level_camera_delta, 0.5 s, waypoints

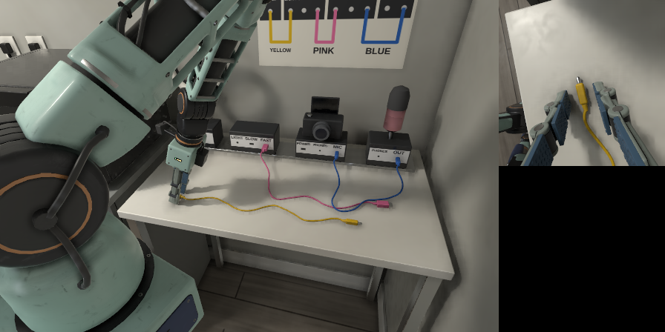R -228 515 636, -34 93 9, 26 0 97, 34. Camera 539, -4 57 82, 100 6 0

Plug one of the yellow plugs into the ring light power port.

R500500500500500500491
